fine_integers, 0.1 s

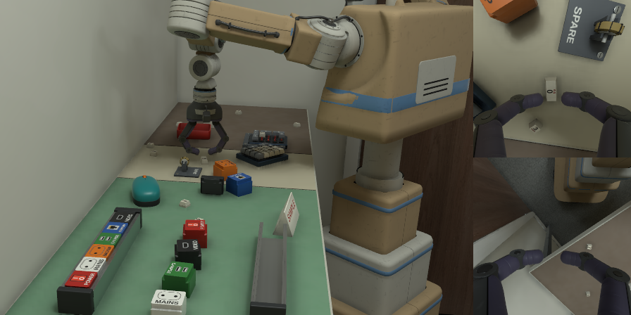R 312 -262 1053, 0 0 -100, 0 100 0, 20, tips 0 -19 130, 0 18 130. L 324 354 873, 0 -1 -100, 59 81 0, 22, tips 0 19 130, 0 -19 131. Base. Camera -742 1333 1355, 66 -68 -32, -71 -70 4
31248,-26231,105349,-30,-31396,-12,2033,0,-1896,12988,0,1797,13039,32444,35409,87309,9699,29860,-82,2162,0,1947,13030,0,-1876,13097,0,0,0

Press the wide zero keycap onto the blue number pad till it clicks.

31258,-26216,105345,-30,-31390,-28,2056,0,-1895,12977,0,1813,13026,32452,35258,87262,9705,29857,-79,2135,0,1897,13063,0,-1863,13117,-1,-2,-1
